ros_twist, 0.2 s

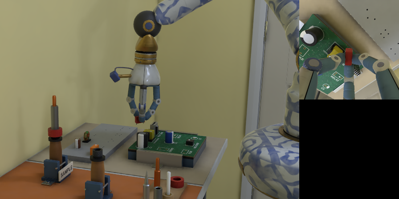R 454 -254 92, 3 0 -100, -2 -100 0, 8, tips 0 -14 147, 9 7 147, -9 5 145. Base. Camera 419 1029 455, 1 -97 -24, -100 -2 2

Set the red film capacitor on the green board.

twist: {linear: {x: -0.192, y: 0.175, z: 0.000}, angular: {x: 0.03, y: -0.04, z: 1.32}}
gripper: {position: 0.000}
thumb: {thumb_x: 0.000, thumb_y: 0.000, thumb_z: 0.000}
index: {index_x: 0.000, index_y: 0.000, index_z: 0.000}
middle: {middle_x: 0.000, middle_y: 0.000, middle_z: 0.000}
cmd_vel: {linear: {x: 0.000, y: 0.000}, angular: {z: 0.00}}
